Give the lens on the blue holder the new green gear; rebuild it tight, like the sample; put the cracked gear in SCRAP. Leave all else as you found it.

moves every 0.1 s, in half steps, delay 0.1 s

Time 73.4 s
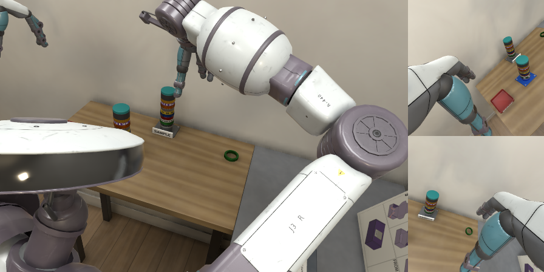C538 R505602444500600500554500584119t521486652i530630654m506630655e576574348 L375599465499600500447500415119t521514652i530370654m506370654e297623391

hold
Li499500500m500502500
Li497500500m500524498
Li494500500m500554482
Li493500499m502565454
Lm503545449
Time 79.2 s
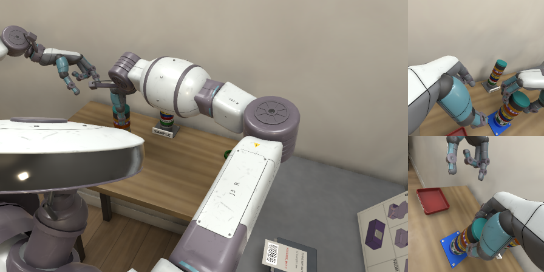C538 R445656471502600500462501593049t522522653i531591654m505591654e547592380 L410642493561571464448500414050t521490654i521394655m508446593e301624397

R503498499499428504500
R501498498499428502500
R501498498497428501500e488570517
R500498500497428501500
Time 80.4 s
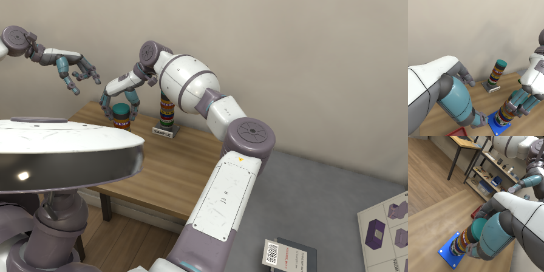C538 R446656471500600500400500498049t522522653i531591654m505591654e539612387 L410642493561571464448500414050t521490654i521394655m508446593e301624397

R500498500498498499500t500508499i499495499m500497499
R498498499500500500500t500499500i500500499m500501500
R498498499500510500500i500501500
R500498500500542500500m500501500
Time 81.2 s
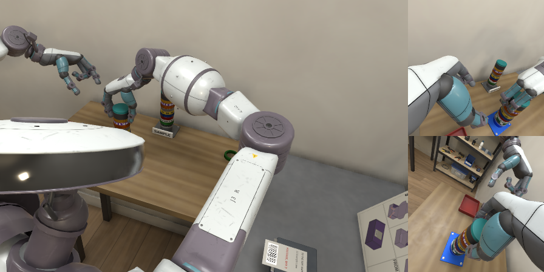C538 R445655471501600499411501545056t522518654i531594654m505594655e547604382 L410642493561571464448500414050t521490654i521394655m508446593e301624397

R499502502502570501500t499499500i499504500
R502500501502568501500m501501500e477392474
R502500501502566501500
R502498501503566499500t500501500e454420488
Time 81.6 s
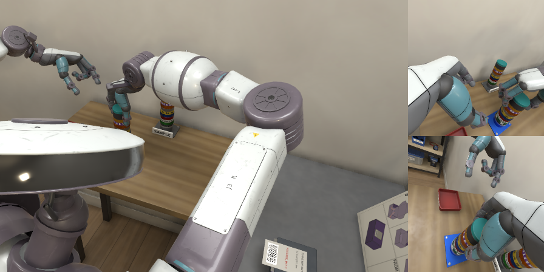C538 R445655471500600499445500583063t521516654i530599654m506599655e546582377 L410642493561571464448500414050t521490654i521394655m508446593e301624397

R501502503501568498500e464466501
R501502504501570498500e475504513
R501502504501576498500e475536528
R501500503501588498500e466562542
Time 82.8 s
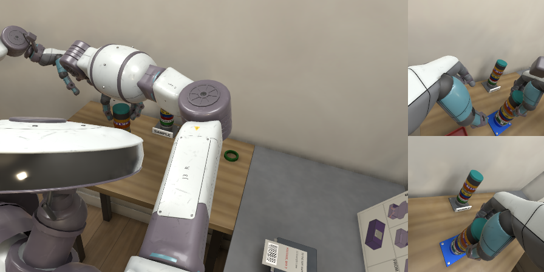C538 R446655472499600500592501540055t521519654i530594655m506594655e513593392 L410642493561571464448500414050t521490654i521394655m508446593e301624397

Rt501512498i500495499m500498499
R498500499501492498500t501522496i500489498m500495498
R500500500500460500500t502527495i500485497m500492498e539486489
R500500500500424500500t502524496i500484497
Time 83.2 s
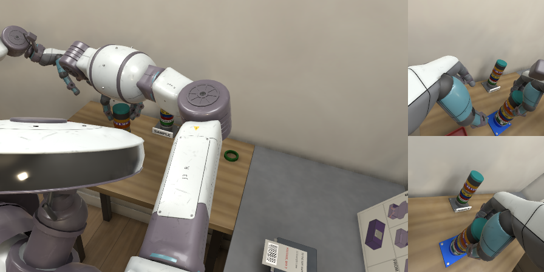C538 R446656472500600500589500546050t521522653i530592654m506592654e512593392 L410642493561571464448500414050t521490654i521394655m508446593e301624397

R500500500499402502500t503526495i500482496m500490497e603516478
R500498500499394502500m500490498e617544476
R500498500499392504500
R500500500501394504500e600540468
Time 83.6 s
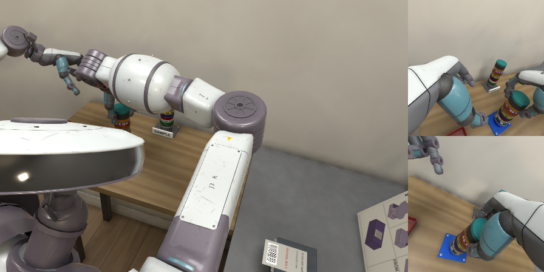C538 R446656472501600499536500593049t521522653i531591654m505591654e531595387 L410642493561571464448500414050t521490654i521394655m508446593e301624397

R499500497501404504500e579514468
R499500497499412504500e554486469
R499500497499418504500e539490476
R501498498499424504500
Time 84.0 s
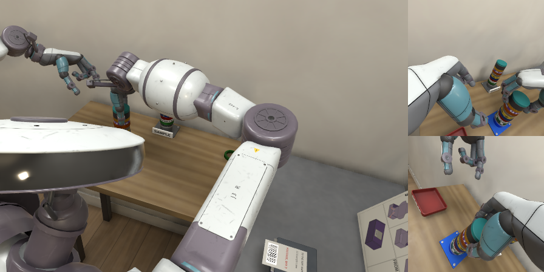C538 R445656472501600500467501594049t522522653i531591654m505591654e547598381 L410642493561571464448500414050t521490654i521394655m508446593e301623397

R501498498499428504500
R501498498499428504500e505566510
R501498498499428502500
R499498497500426500500
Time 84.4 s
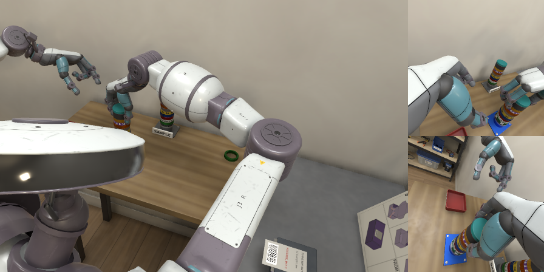C538 R446656471500600500423500563049t521522653i531591654m505591654e551607381 L410642493561571464448500414050t521490654i521394655m508446593e301624397

R499498497498424499500e459554525
R501498498497420501500e442536530
R501498498498424499500t501519497i499488498m501494498e437502528
R499498497500452500500t500505500i500497500m500498500e456480520
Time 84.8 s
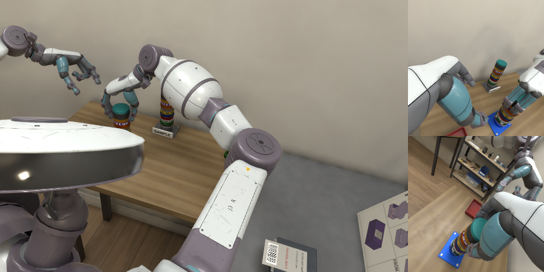C538 R446656471499600500401499511049t521522653i531591654m505591654e543619386 L410642493561571464448500414050t521490654i521394655m508446593e301624397

R498498499t500499500i500501500m500501500e484474505
Re498478499
R500498500499512497500i500501500m500501500
R500500500499542497500t500501500i500501500m500501500e538470480
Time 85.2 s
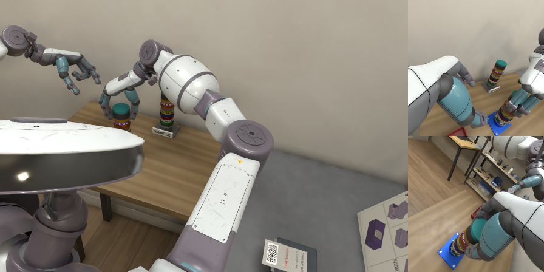C538 R446655471500600500400500498053t521519653i531593654m505592655e538614388 L410642493561571464448500414050t521490654i521394655m508446593e301624397

R500500500500568500500t500498500i500503500m500503500
R501500498502576501500t501496500i500506500m500507500
R501500498502574501500
R499500502502572501500t501499500i499503500
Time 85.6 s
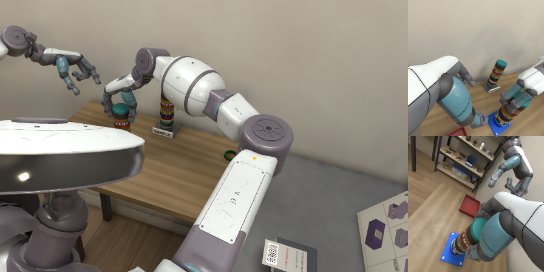C538 R446655471501600499410501544061t521516653i531597654m505597655e547606383 L410642493561571464448500414050t521490654i521394655m508446593e301624397

R499502502502570501500t500501500m501501500
R499500502502568501500
R502500501502568501500
R502500501502570501500e472446495
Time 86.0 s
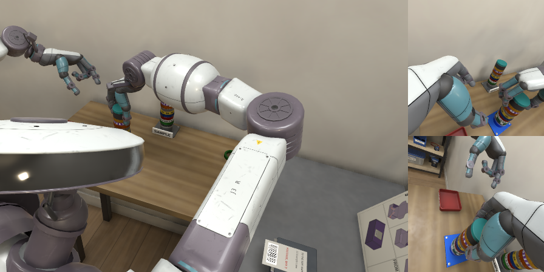C538 R445655471500600499444501583062t521516653i530599654m506599655e548589378 L410642493561571464448500414050t521490654i521394655m508446593e301624397

R501500503503574499500e478496510
R499502502501576498500e475536526
R499502504501584498500e463556537
R501500504501596498500
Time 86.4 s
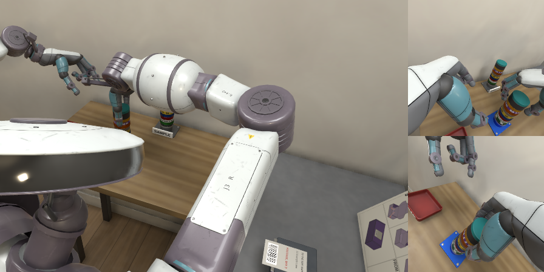C538 R445655471499600499496501600062t521516653i530599654m506599655e543586380 L410642493561571464448500414050t521490654i521394655m508446593e301624397

R499500502501604496500
R500498500501608496500
R500498500501606496500t500504500i500497500m500496500e387498534
R501500503499598496500t500505500i500495500m500495500
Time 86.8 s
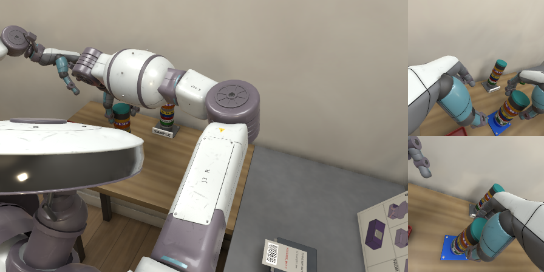C538 R446655472498600500567502574062t521516653i530599654m506599655e527589387 L410642493561571464448500414050t521490654i521394655m508446593e301624397

R502500501499570496500t500505500i500495500m500495500
R500500500499534496500t500499500i500495500m500495500
Rt500499500i500495500m500495500
Rt500505499i500498499m500499499
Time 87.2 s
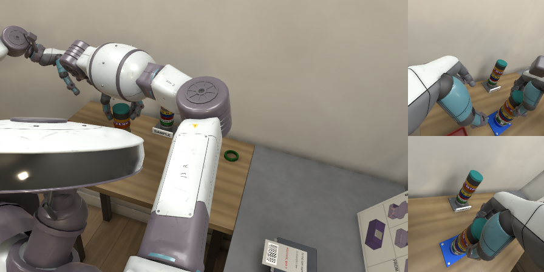C538 R446655472499600500592501540054t521519653i530593655m506593655e512591391 L410642493561571464448500414050t521490654i521394655m508446593e301624397

R501500498t501515498i500492499m500496499
R498500499500480500500t501524496i500487498m500493498e517486493
R500500500500444500500t501525495i500484497m500492498
R501500498500414500500t502526495i499482496m500489497e595518484
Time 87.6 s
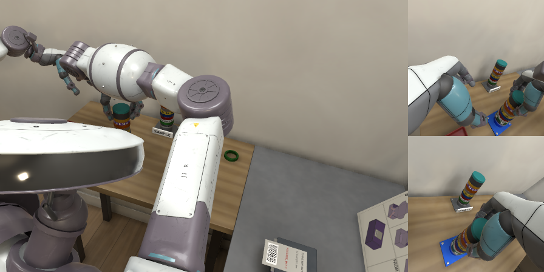C538 R446655472500600500587500550049t521522653i530592655m506593654e512590391 L410642493561571464448500414050t521490654i521394655m508446593e301624397

R501500498499398502500i499482496
R501500498499392502500
R501500498499392502500e606534468
R501500498501398504500e591534470
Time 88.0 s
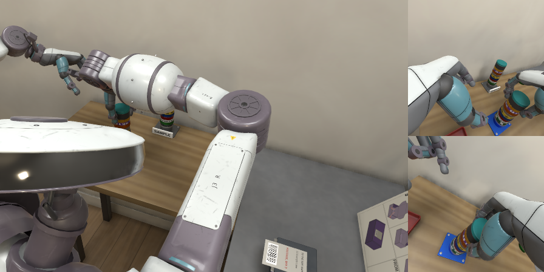C538 R445655472502600499528500596049t522522653i530592654m505591654e533594386 L410642493561571464448500414050t521490654i521394655m508446593e301623397

R501500498501410504500e569500467
R501500496499418504500e544478472
R501500498499424504500e534506484
R501500498499426504500
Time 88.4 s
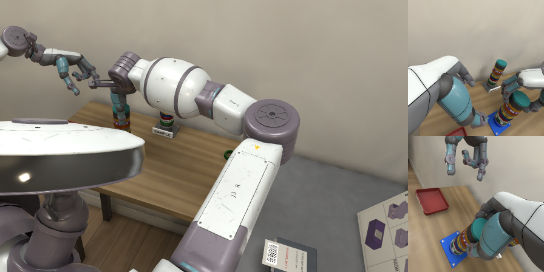C538 R445655471502600500463501593049t522522653i530592654m505591654e547594380 L410642493561571464448500414050t521490654i521394655m508446593e301624397

R503500499499428504500
R503500499499428502500e502570513
R501498498499428502500
R501498498497426501500
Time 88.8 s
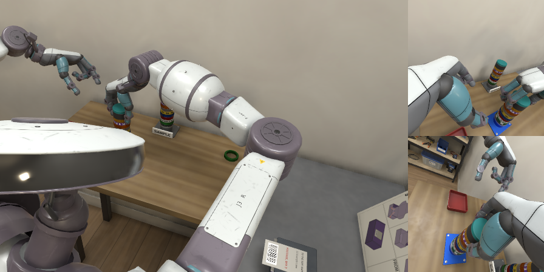C538 R446655471501600501420500560049t521522653i530592654m505591654e551606381 L410642493561571464448500414050t521490654i521394655m508446593e301624397

R503498499497424501500e456556528
R501500498497420501500e440528532
R501498498500432500500t501515498i500490499m501495499e444496526
R500498500500462500500t500501500i500499500m500499500e464480516
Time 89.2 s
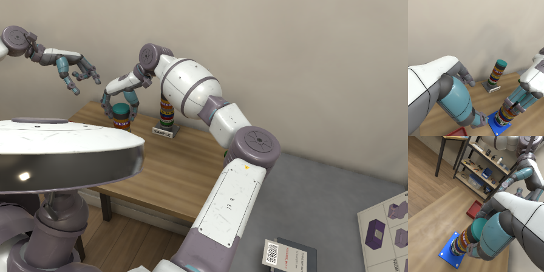C538 R446656471500600500400500508049t521522653i530591654m505591654e543617386 L410642493561571464448500414050t521490654i521394655m508446593e301624397

Rt500499500i500501500m500501500
R500500500500502500500
R500500500500522500500i500501500m500501500e519482491
R500500500501554498500t500500499i500501500m500501500
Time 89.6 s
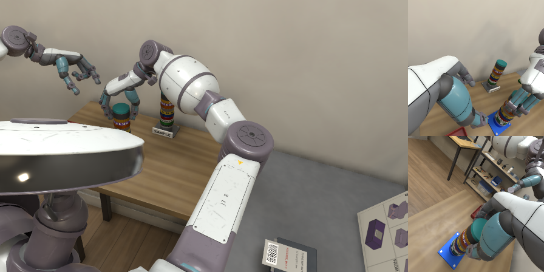C538 R446655471500600500400500500053t521519653i530593655m505593655e538615388 L410642493561571464448500414050t521490654i521394655m508446593e301624397

R500500500501576498500t500497500i500504500m500504500
R499500497500578500500t501495500i500506500m500506500e549434465
R498500499501574503500t501497500
R499500502502572501500t500499500i500502500e513408471
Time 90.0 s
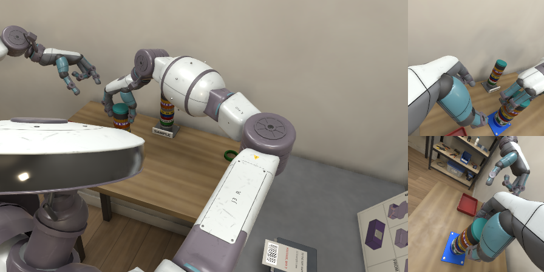C538 R446655471501600499414501550062t521516653i530598655m505598655e548604382 L410642493561571464448500414050t521490654i521394655m508446593e301624397

R499502502502570501500t500501500m501501500
R499498502502568501500e476396478
R500500500502566501500e468422488
R500500500503570499500e474472502
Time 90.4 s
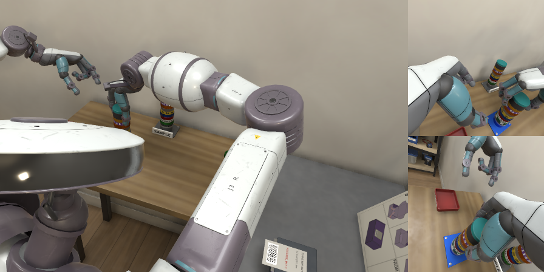C538 R445655471500600499450501586063t521516653i530599655m506599655e547584377 L410642493561571464448500414050t521490654i521394655m508446593e301624397

R499502502501572498500e481514515
R501500504501576498500e475540528
R501500504501588498500e457548537
R499500502501600498500
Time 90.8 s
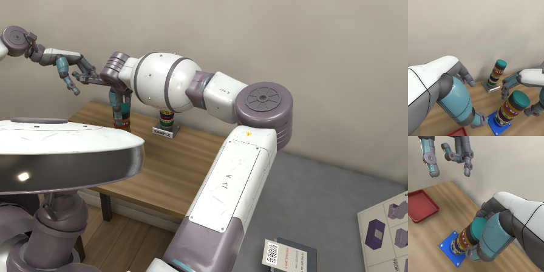C538 R446655472499600499503501600062t521516653i530599655m506599655e542584380 L410642493561571464448500414050t521490654i521394655m508446593e301624397

R497500501501604496500e408516540
R497498501502604494500t500501500i500499500m500499500e397522541
R500502500499600496500t500505500i500495500m500495500
R500500500499592496500
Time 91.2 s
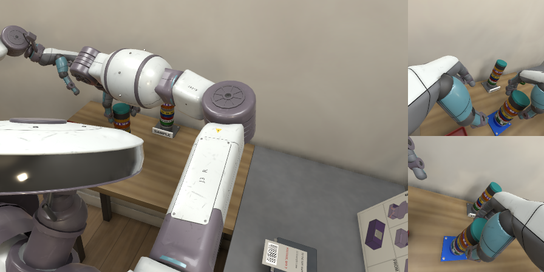C538 R446655472499600500572501570061t521517653i530599655m506599655e525590388 L410642493561571464448500414050t521490654i521394655m508446593e301624397

R500500500499560496500t500505500i500495500m500495500
Rt500499500i500495500m500495500
R503500499501504498500t500499500i500499500m500499500
Rt501508499i500496499m500498499
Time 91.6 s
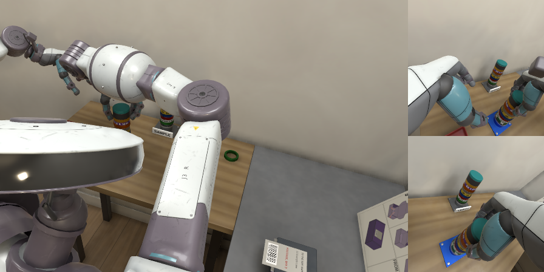C538 R446655472500600500592500540053t521519653i530593655m506593655e512593392 L410642493561571464448500414050t521490654i521394655m508446593e301624397

Rt501520497i500490498m500496498
R498500499498498499500t502528495i499485497m500492498
R499500502498470499500t501526495e526486491
R499500502500434500500t501526495i499483497m500491498
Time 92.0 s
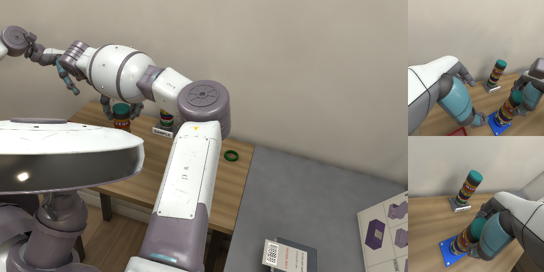C538 R446655472500600500590500543049t521523653i530593654m506592654e512593392 L410642493561571464448500414050t521490654i521394655m508446593e301624397

R502500501501408503500t503526495
R502500501499396502500e617538476
R500500500499392502500
R500500500499392504500
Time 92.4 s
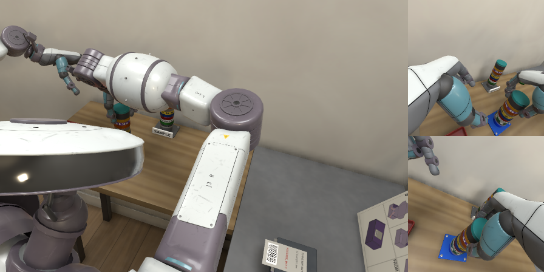C538 R445655472501600499542500591049t522522653i530592654m505591654e529594388 L410642493561571464448500414050t521490654i521394655m508446593e301624397

R500500500501400504500e585526468 Le500498500
R502500501501410504500e563488467 Le498498499
R500500500499416502500e542482473
R500500500499422504500e534516485
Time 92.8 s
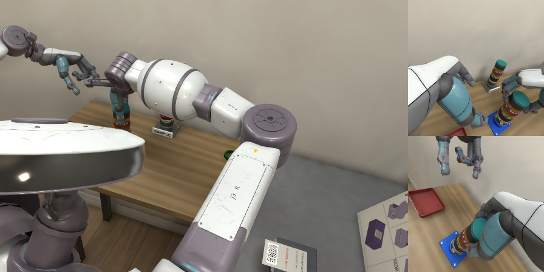C538 R446655472501600500472501596049t522522653i530592655m505591654e546598381 L410642493561571464448500414050t521490654i521394655m508446593e301624397

R500500500499428504500
R502498501499430504500
R500498500499428502500
R499498502499426502500t500526494e479562519
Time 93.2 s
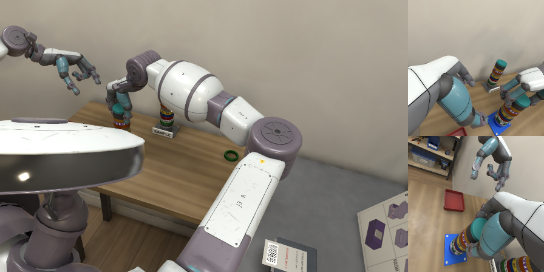C538 R446655471501600500426500567049t522522653i530592655m505591654e551606380 L410642493561571464448500414050t521490654i521394655m508446593e301624397

R500498500497426501500
R500498500497422501500
R500498500497418501500t500522495i500485497m501493498e434516532
R497498501500442500500t500509499i500494499m500497499e449482522
